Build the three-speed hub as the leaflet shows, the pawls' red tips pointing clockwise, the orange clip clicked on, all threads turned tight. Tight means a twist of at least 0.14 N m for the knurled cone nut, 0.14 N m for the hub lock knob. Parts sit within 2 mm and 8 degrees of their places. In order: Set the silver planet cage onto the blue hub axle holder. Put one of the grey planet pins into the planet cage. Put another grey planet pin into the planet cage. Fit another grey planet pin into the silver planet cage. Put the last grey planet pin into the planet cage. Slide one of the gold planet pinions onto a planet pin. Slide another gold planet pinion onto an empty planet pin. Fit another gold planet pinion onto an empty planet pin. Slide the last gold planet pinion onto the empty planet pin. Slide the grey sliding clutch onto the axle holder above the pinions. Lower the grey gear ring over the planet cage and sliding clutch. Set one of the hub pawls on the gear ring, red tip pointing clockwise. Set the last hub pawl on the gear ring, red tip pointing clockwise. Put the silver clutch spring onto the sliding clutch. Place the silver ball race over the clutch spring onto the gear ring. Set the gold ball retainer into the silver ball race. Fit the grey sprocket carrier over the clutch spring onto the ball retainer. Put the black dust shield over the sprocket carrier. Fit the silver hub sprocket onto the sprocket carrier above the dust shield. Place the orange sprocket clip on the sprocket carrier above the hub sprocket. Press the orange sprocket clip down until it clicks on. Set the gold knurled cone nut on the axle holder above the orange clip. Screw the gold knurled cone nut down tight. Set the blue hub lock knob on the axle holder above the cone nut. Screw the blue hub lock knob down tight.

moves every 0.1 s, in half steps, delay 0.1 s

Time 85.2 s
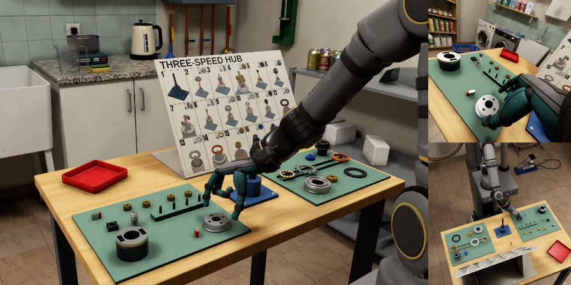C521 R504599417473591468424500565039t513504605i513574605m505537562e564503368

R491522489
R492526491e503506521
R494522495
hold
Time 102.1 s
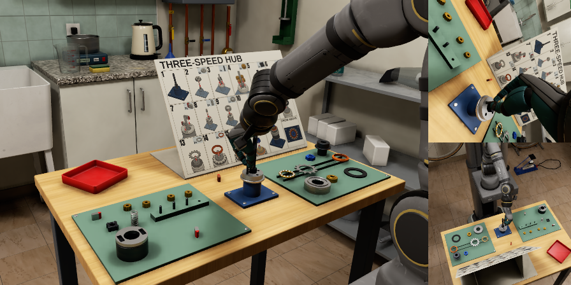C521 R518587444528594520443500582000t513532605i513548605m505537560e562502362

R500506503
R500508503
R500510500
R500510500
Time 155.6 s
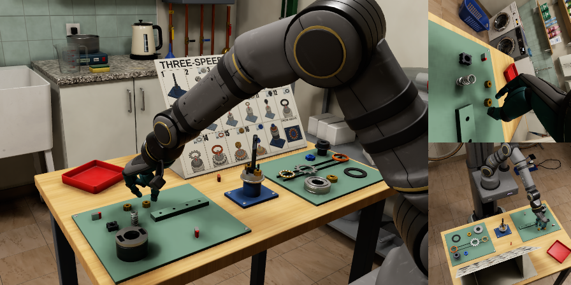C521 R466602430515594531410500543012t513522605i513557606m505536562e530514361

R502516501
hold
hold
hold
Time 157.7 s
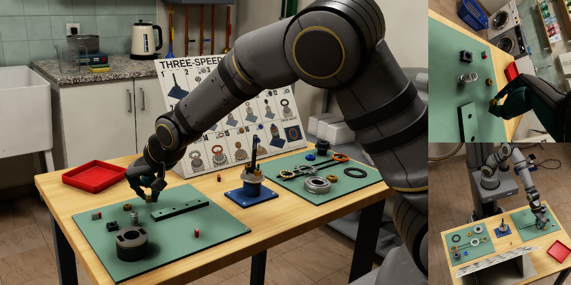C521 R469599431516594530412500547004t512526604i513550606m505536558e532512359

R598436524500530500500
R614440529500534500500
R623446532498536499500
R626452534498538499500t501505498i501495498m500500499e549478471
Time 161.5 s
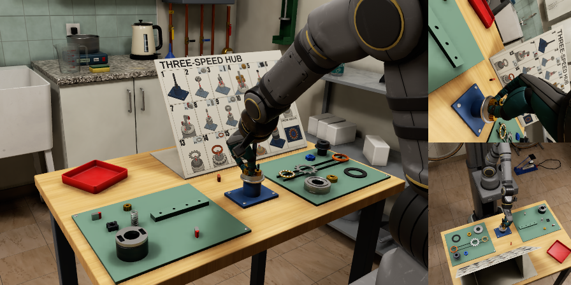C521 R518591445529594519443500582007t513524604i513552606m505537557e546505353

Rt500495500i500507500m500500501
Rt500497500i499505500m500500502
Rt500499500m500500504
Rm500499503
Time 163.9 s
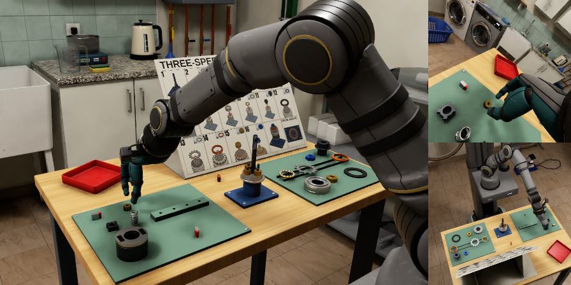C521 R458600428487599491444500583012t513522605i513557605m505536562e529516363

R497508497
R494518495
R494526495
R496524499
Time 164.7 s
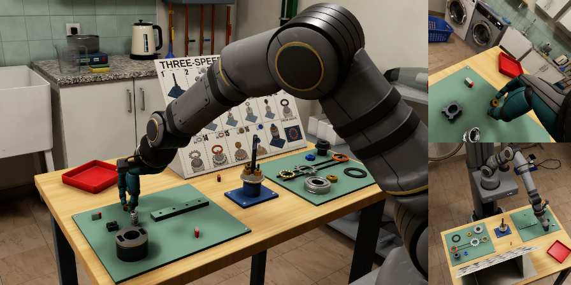C521 R457605427487599491444500583012t513522605i513557605m505536562e527517364

hold
Rt500503500i500498500
Rt500505500i500496500
Rt500505500
Rt500505500i500496500
Rt500505500i500496500
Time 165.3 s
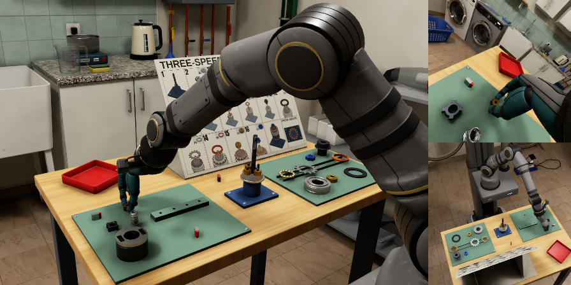C521 R457605427487599491444500583006t513527605i513554605m506536562e527517364

Rt500505500i500496500
Rt500502499i500498499
Rt501506498i501494498m500500498
Rm500500497
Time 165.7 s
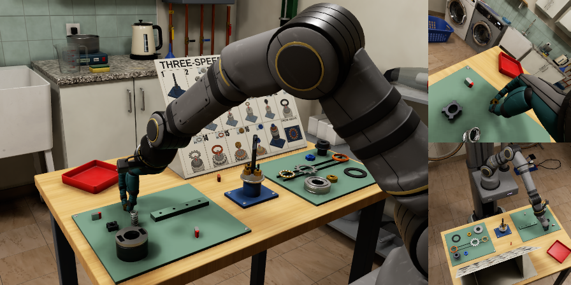C521 R457604427487599491444500583004t513528605i513553605m506536562e527517364

Rt500507498i501493498
Rt500507498m500500497
Rm500500497
hold
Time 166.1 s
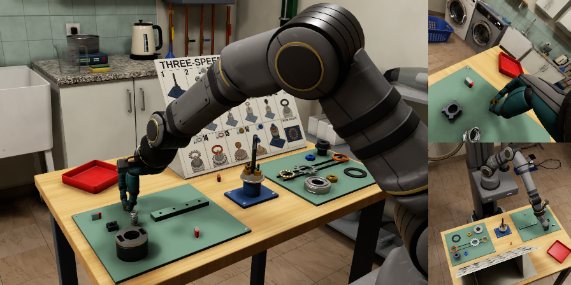C521 R457605427487599491444500583003t513529604i513552605m506536559e527517364

Rm500500497
R502496501
R507482501
R516464500
R538450498m500501499
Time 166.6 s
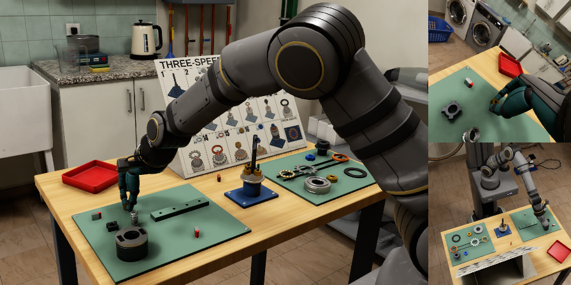C521 R457604427487599491444500583003t513529604i513552605m506536555e527517363

R565446498
R593450496
R612458496
R620464495
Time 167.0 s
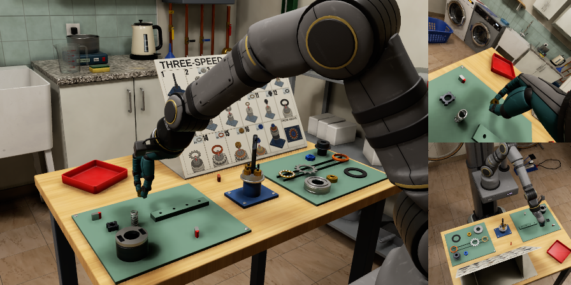C521 R467595427487599492444499583003t513529604i513552605m506537554e537510361

R625468496
R627470496
R627472496
R627474496
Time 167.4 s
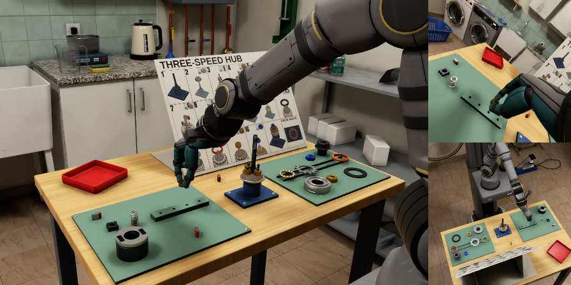C521 R488589426487599492443499583003t513529604i513552605m506537554e555503359

R626474494
R626472494
R626472497
R621472506e601520465
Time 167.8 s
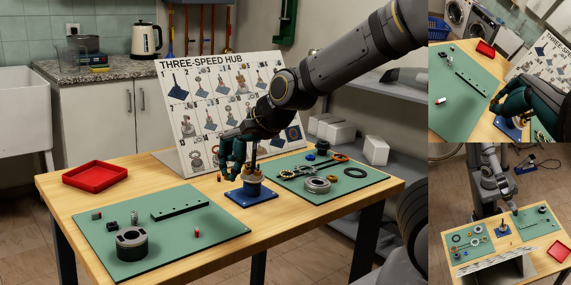C521 R513584425486599492443499582003t513529604i513552605m506537554e582502353

R611474518e582522472
R588478533
R563482549
R532488567
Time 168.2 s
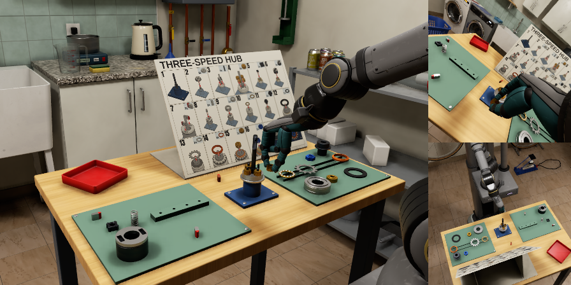C521 R530580427486599492443499582003t513529604i513552605m506537554e592505350

R508494580498500499500
R485504582
R475508579
R468514568
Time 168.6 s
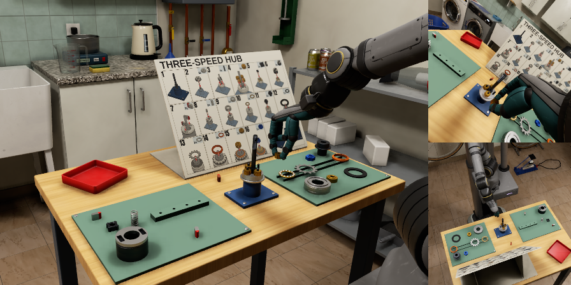C521 R532579441487599490443501582003t513529604i513552605m506537554e585503361

R463522553
R464532533
R474538515
R485534503
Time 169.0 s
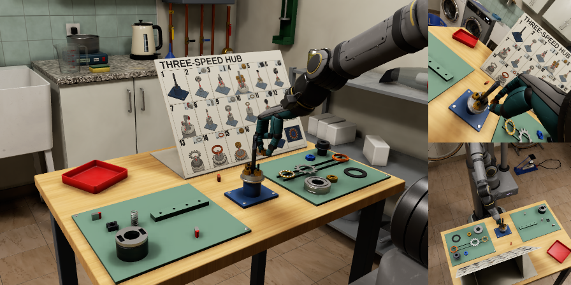C521 R527582449487599490443501582003t513529604i513552605m506537554e582504369

hold
hold
hold
hold
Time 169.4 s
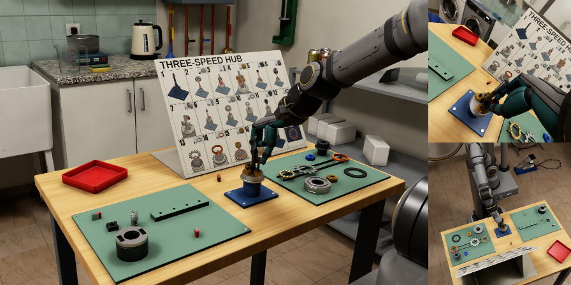C521 R525586449487599491443500582003t513529604i513552605m506537554e582505372

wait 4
R499502502
R499504502
R500508500
R502510501
R502512501
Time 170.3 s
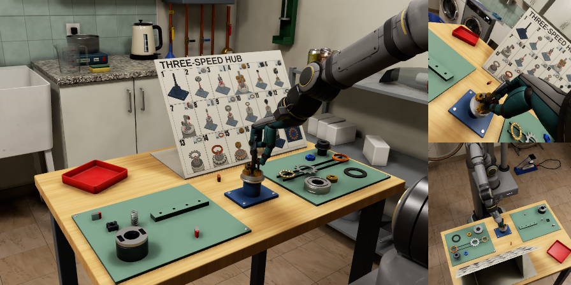C521 R525587449487599491443500582003t513529604i513552605m506537554e582505372

R502512501
R500512500
R500510500
R500510500
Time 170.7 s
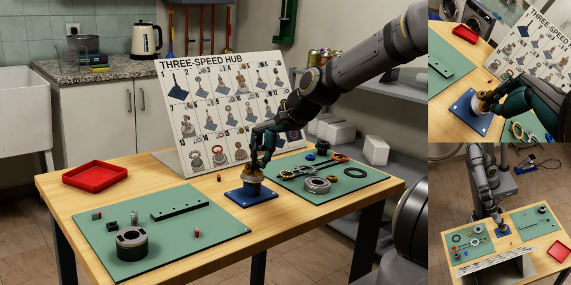C521 R525589449487599491443500582003t513529604i513552605m506537554e582506374

R502510501
R502508501
hold
hold
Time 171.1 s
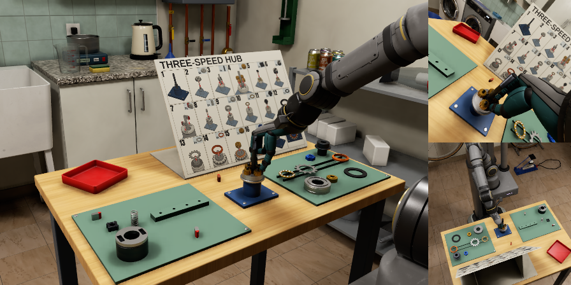C521 R525591449487599491443500582003t513529604i513552605m506537554e583506375

hold
Rt501505499i501495499
Rt500502500i500498500
Rt500499500i500501500
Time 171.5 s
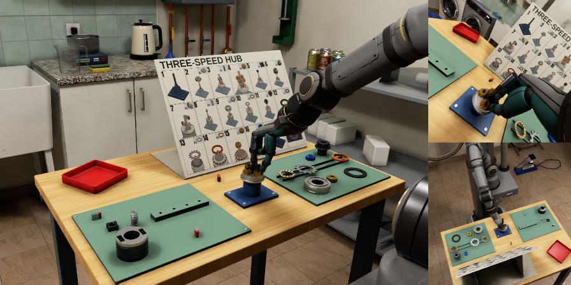C521 R525591449487599491443500582004t513529604i513552605m506537554e583506375

R499500502t500499500i500501500
Rt500498500i500502500
Rt500498500i500502500
Rt500493500i500506500m500500501
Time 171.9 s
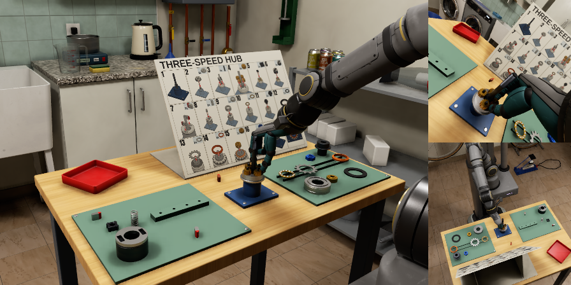C521 R525591449487599491443500582006t513527605i513554605m506537554e583506375

Ri500504500m500501503
Rm500499506
Ri500501500m500499506
hold
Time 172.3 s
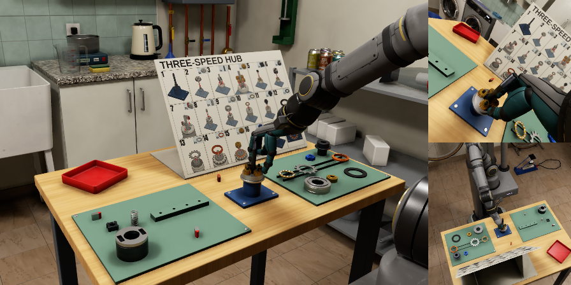C521 R525591449487599491443500582015t513521605i513558605m506538557e583506375

hold
R500496500m499500501
R502476501
R505450504499500502500
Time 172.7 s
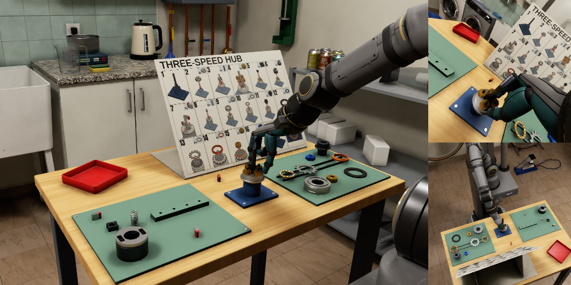C521 R525591449487599491443500582015t513520605i513559605m505536562e583506375

R505416504497502503500m500500501
R500396503496504505500
R485394495498504506500
R468408485498504506500
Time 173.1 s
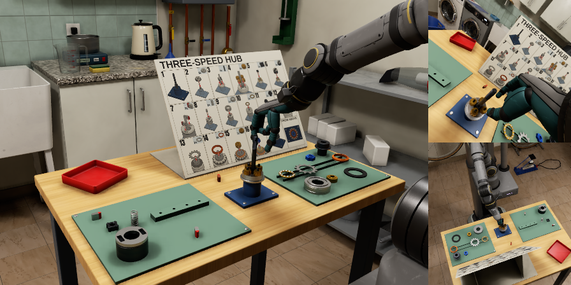C521 R525574449485598490445500584015t513520605i513559605m505536562e580503366

R447434473496502505500
R429458460496502505500
R410486449495504506500
R396508443495504509500
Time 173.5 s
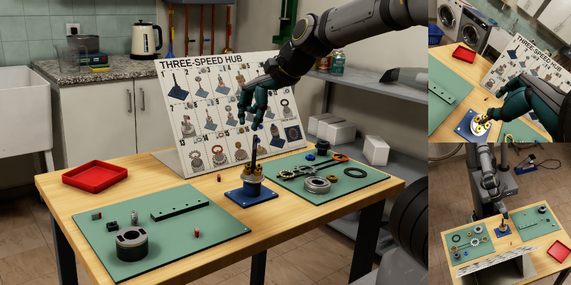C521 R516565444482598489446500584015t513520605i513559605m505536562e575502362

R389528439495504509500
R389542439495504509500
R393556440495506509500
R396564443496506507500
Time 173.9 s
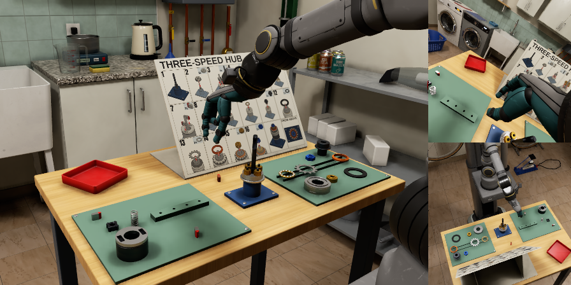C521 R494571432476596486449500586015t513520605i513559605m505536562e565501358

R399570445496506507500
R401572447496504507500
R404574446495504509500
R404574446495504509500
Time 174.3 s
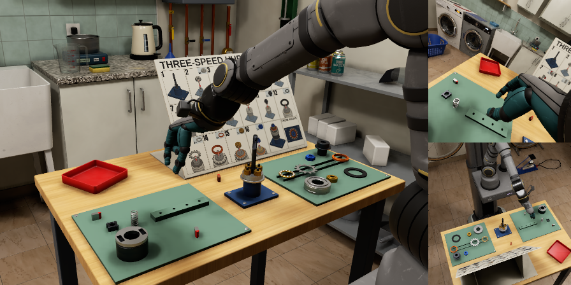C521 R476584422472595484452500588015t513520605i513559605m505536562e549504355

R407572449496506507500
R413568451498504506500
R429560460498504506500
R448546471
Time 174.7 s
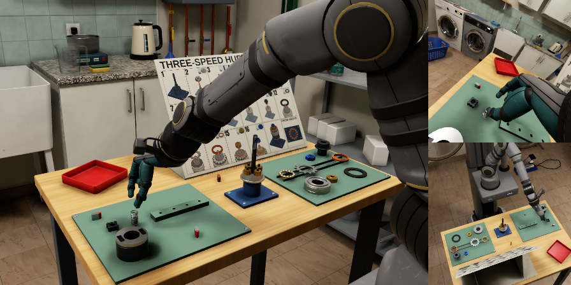C521 R462595414469594483454501589015t513520605i513559605m505536562e539508354

R472526487
R488510495500500503500
hold
R502498501
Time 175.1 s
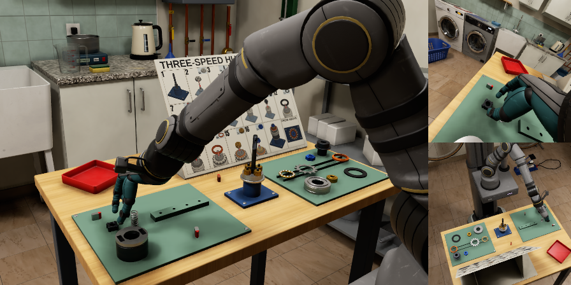C521 R456600411467593483455500589015t513520605i513559605m505536562e534511355

hold
hold
hold
R494508498
R487518494
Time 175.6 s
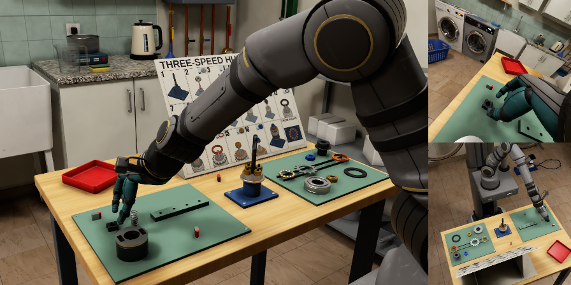C521 R456600411467593483455500589015t513520605i513559605m505536562e534511356

R485524493
R488524495
hold
R499508502
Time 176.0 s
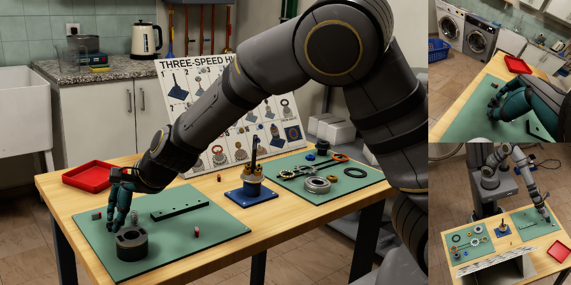C521 R454604410467593483455500589015t513520605i513559605m505536562e532512357

hold
R502500501
hold
Rt500504500i500497500
Rt500506500i500491500
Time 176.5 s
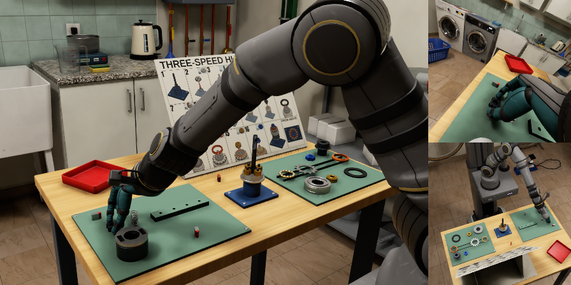C521 R454604410467593483455500589015t513520605i513559605m505536562e532513358

Rt500506500
Rt500506500
Rt500502500i500498500
Rt500505498i501495498m500500499
Rt500507497i501492497m500500497
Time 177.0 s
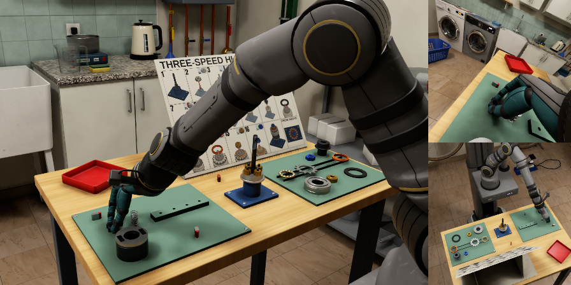C521 R454604410467593483455500589007t513525605i513553606m505536562e532513358

hold
Rt501508498i501492498m500500497
Rm500500497
hold
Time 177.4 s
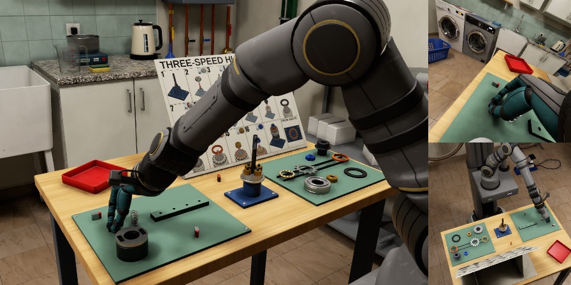C521 R454604410467593483455500589006t513526604i513551605m505537559e532513358

Rm500500497
R502496501
R503478503500496500500e503496484
R509456505500492500500m500500498e515488479
